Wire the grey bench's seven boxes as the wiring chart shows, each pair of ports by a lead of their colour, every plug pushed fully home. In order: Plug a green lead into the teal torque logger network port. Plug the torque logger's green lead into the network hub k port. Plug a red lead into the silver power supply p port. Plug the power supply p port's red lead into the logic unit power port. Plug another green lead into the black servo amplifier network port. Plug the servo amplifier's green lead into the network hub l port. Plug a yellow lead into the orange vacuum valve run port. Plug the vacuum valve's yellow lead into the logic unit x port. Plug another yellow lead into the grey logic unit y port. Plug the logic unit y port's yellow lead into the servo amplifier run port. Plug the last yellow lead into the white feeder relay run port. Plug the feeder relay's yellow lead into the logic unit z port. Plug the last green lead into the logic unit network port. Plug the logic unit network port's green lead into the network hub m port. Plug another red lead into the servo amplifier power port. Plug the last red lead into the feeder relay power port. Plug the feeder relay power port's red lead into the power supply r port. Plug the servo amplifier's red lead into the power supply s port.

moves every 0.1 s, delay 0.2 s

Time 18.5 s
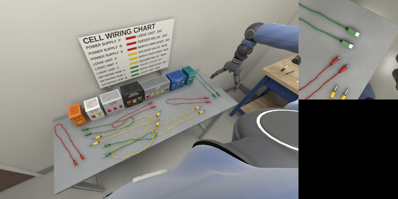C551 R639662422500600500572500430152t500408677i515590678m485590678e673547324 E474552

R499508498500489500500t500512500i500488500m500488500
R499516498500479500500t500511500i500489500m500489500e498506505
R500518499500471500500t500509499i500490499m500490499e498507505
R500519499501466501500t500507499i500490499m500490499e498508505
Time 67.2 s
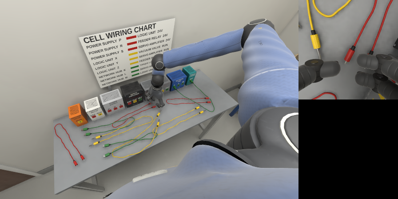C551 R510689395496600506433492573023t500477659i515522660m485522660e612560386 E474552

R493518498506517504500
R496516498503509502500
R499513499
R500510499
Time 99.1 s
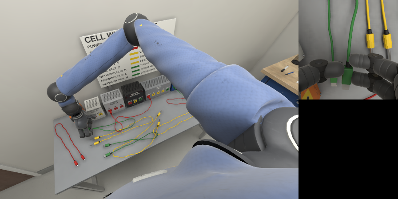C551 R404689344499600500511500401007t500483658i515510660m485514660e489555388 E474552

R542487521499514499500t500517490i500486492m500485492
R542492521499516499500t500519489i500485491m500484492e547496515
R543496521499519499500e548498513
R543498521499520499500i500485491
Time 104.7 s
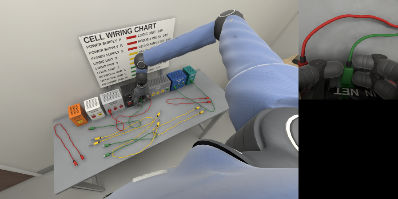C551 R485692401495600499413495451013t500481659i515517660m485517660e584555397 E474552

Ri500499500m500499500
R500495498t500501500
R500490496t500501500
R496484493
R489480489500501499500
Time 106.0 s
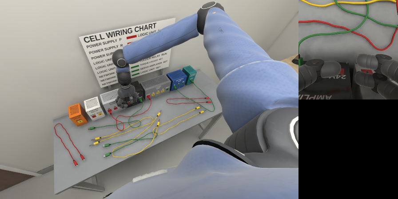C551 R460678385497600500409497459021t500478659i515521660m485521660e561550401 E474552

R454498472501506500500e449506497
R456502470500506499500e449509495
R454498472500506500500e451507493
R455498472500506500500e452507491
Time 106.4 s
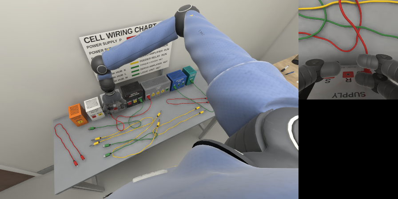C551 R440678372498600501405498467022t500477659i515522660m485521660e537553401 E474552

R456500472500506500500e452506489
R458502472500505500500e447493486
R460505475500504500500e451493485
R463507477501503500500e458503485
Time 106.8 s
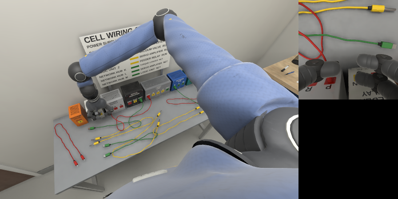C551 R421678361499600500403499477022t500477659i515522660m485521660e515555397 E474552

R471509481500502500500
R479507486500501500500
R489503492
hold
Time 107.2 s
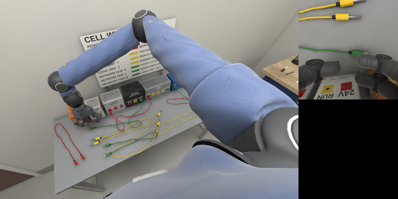C551 R405681351500600500402500482022t500477659i515522660m485521660e496554391 E474552

hold
hold
R502507501t500496500i500504500m500504500
R506516504
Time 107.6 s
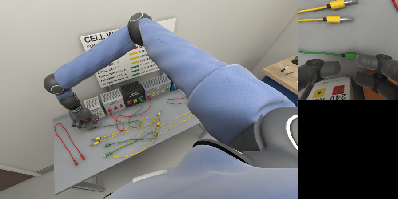C551 R402682349500600501402500482022t500477659i515522660m485521660e493555390 E474552

R510523506
R511526507t500498500e508516502
R510525505e506515501
R506521503e504514500
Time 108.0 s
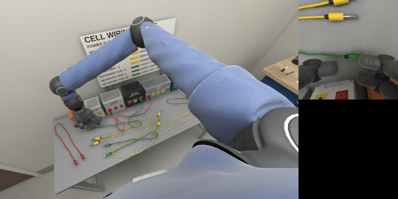C551 R405689351500600501402500482029t500474659i515525660m485525660e495560390 E474552

R502515501
R500511499
R500508498
R500505498
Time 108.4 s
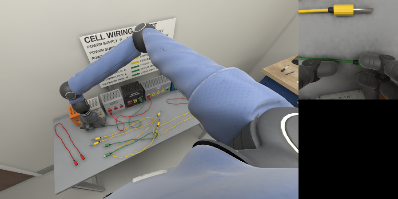C551 R408699353500600500402500482030t500473659i515525660m485525660e496565390 E474552

R503504495
R505504490m500502501
R507504485
R509504482i500502502m500502502
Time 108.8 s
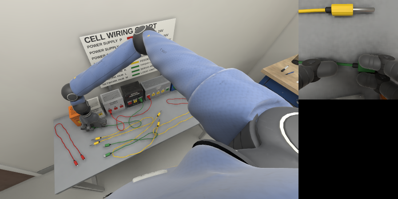C551 R408701353499600501402499482029t500473659i515525659m485524659e497567390 E474552

R510503480
R509503480i500502503m500502503e496503498
R506499486
R503494493t500504500i500498502m500498502
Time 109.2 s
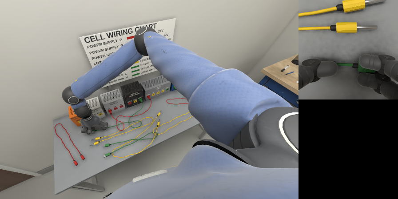C551 R411701347499600501402499482030t500473659i515525659m485525659e498569390 E474552

R500486497500499499500t500503499i500499500m500499500
R498476498500496499500t500509496i500493496m500493496
R496466498500487499500t500514493i500489494m500489494
R494461497500478500500t500499500i500499500m500499500e495466501
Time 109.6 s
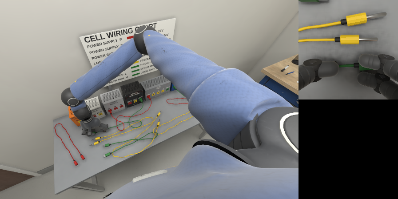C551 R412698343499600501402499482027t500475659i515524661m485524661e497566391 E474552

R493468497500470500500t500501500i500497500m500497500e492466499
R492481498500463499500t500493504i500504503m500504503
R492491498500461499500t500496503
R493495497500460500500m500503502
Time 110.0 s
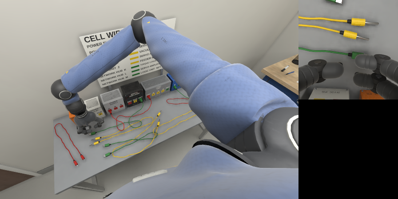C551 R410683343499600501412499452016t500481656i515519658m485519658e495552391 E474552

R493498497500460500500e489484495
R494499498500461500500e488483494
R493500498500462500500
R493502497500463500500
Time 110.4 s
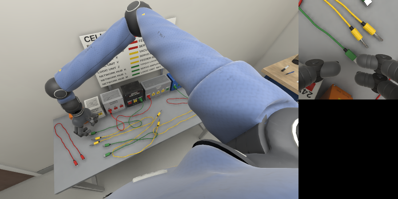C551 R407681342499600500457500410022t500477659i515521660m485521660e490545389 E474552

R493506497500469500500
R493508497499477501500
R497505498500488500500
R499500499500496500500
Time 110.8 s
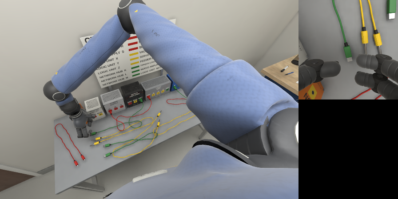C551 R404684342500600500510500400022t500477659i515521660m485521660e485542386 E474552

Re499499499
hold
hold
R502506500498498500500
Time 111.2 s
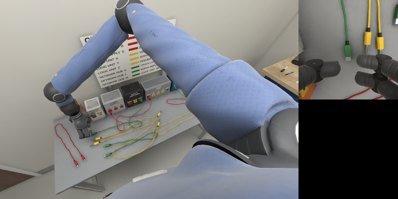C551 R403685341499600499521499402022t500477659i515521660m485521660e484541385 E474552

R505515502495494499500
R507522504493491498500
R507525504492490498500
R506523502494493498500
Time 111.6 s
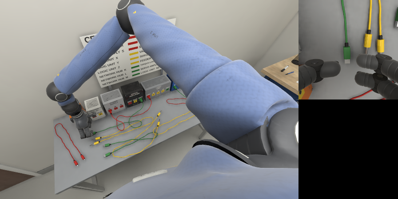C551 R404688342500600496526496403022t500477659i515521660m485521660e485543386 E474552

R503519501497496499500e496513499
R501515498
R500511498
R500508499500500500500
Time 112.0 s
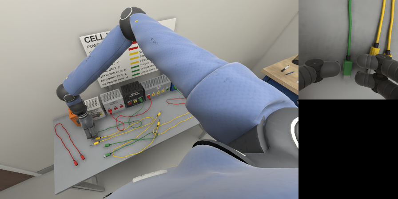C551 R407699343504599487536486408022t500477659i515521660m485521660e486550386 E474552

R500506500
hold
hold
R500501498
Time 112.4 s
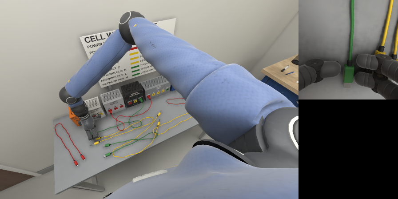C551 R407703343504599486537486408021t500478658i515521660m485521660e485553386 E474552

hold
Rt500504501i500496500m500496500
Rt500505501m500495500
Ri500495500m500495500
Rt500503501i500495500m500495500
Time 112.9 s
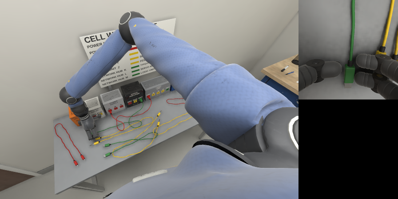C551 R407703343504599487537486408017t500480658i515519660m485520660e485553386 E474552

Rt500497501i500495500m500500499
Ri500495501m500501500
Ri500495500
Ri500495500
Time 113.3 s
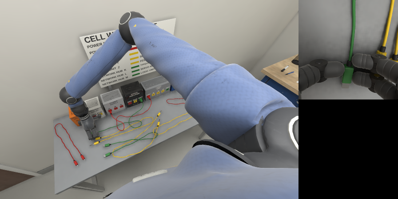C551 R407703343504599487537486408011t500482658i515514660m485517660e485553386 E474552

Rt500501500i500499499m500498499
Rt500506498i500496497m500494497
Rt500511495i500493495m500490495
Rt500511495i500491495m500490496
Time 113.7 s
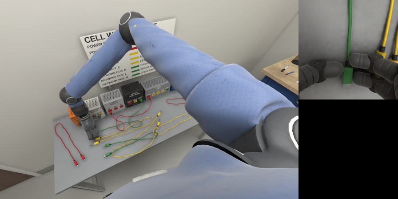C551 R407703343504599487537486408010t500482657i515510660m485517660e485553386 E474552

hold
Rt500511495m500491496
Ri500491496
R500497499
R500492499
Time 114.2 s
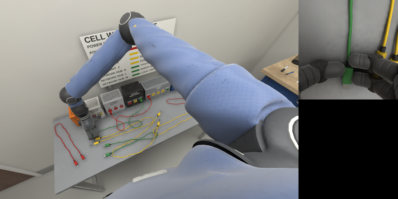C551 R407703343504599487536486408007t500483657i515510659m485515659e485553386 E474552

R500485499
R500480499
R500476498
R499476498
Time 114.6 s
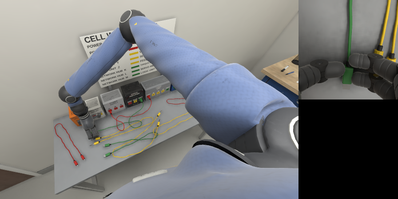C551 R407700343504599487536486408006t500484658i515510660m485515659e486551386 E474552

R499486499
hold
R500499499
hold
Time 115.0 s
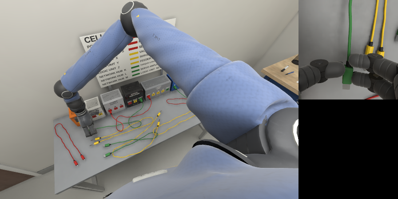C551 R407691343504599487536486408006t500484658i515510660m485515659e487545387 E474552

Rt500512494i500490495m500490496
R501498499t500514493i500489494m500488495
R511495505500502500500t500518489i500485491m500484492e510495504
R523492511500504500500t500519488
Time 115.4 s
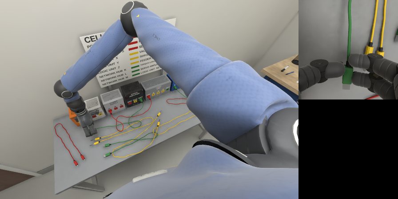C551 R407691343504599486536486408006t500484658i515510660m485515659e488545387 E474552

R534489517500505499500i500484491m500483491
R541485521501506499500
R545486522500507499500e547487517
R545486522500507499500e548487515
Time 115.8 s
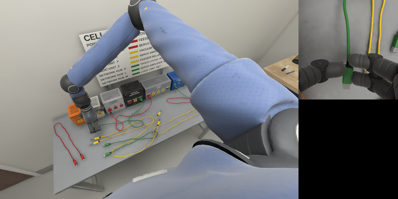C551 R417686348504599487532486406006t500484658i515510660m485515660e497540391 E474552

R545488522501509499500e550490513
R546492522500510499500e552493511
R546493524500512499500
R547496523500514499500
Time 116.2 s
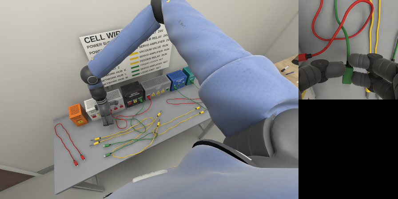C551 R437683358503599487520487403005t500484658i515509660m485515660e519536398 E474552

R547498523500514499500e556499505
R547499523500514499500e554499502
R546499523501515499500e555499500
R547499523501515498500
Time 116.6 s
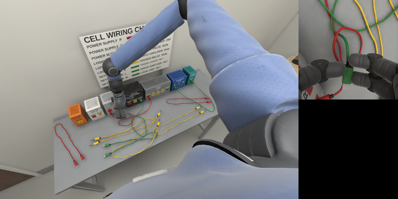C551 R458681369500599487500487401005t500484658i515509660m485515660e544534401 E474552

R547499523500515499500
R547499523500515499500e554502492
R547499523500514499500e551501490
R546498523500514499500e550502488
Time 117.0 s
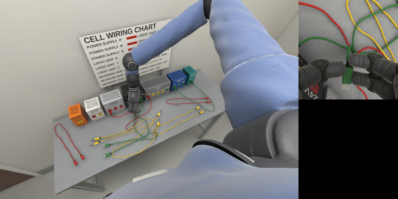C551 R479682380498599487477487404005t500484658i515509660m485515660e569535400 E474552

R546498523501515498500e550502487
R546499522501515498500e551510485
R545499523500515499500e559525480
R547500523500515499500e558528477
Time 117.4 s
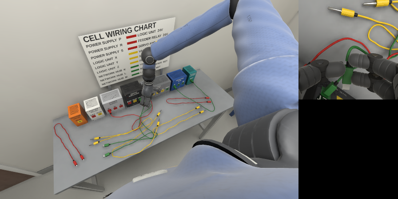C551 R500680391496599488455488411005t500484658i515509660m485515660e592534394 E474552

R548499524501514498500e549516478
R546497525501514498500e540503480
R546499523500515499500e534500480
R545499522500514499500
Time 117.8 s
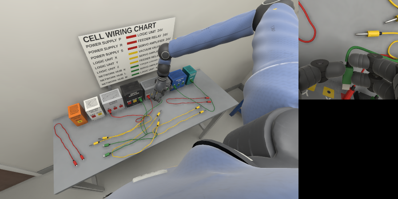C551 R521681401495599489436488424005t500484658i515509660m485515660e616542384 E474552

R545500522501513499500
R544502522501511499500
R543504521500509499500e518503486
R542505521500507498500
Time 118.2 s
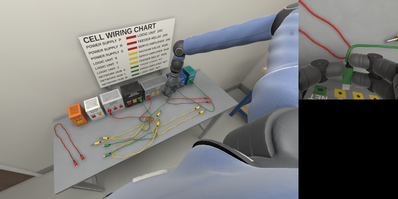C551 R542682412493599490421488440005t500484658i515509660m485515660e631544375 E474552

R540506521501506499500e518513487
R538507520501506499500
R528510520501505499500
R514512519
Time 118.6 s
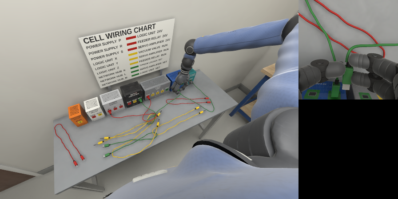C551 R561685422493599491414489450005t500484658i515509660m485515660e640547368 E474552

R502512515
R497510510
R497504504
hold
